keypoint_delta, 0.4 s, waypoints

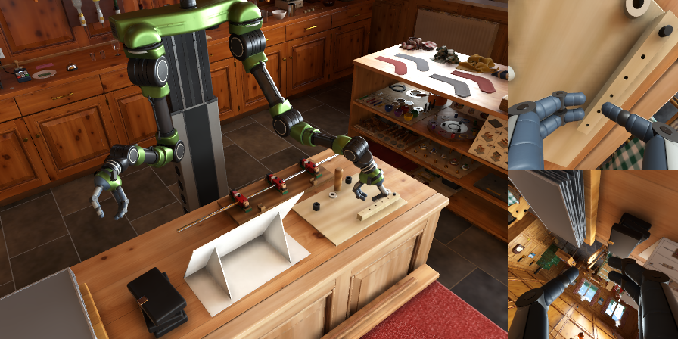R -508 821 947, 16 55 -82, 61 60 52, 41, tips 0 -30 145, 12 29 147, -12 29 147. L 399 1041 1217, 2 100 -1, 89 -2 -46, 20, tips 0 19 130, 12 -18 130, -12 -18 131. Base. Camera 1967, -3 58 81, 100 6 0

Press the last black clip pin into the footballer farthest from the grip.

R500500500t500500501i500500501m500500501 L613505539500500502491499504t500500500i500501500m500501500 B500500500
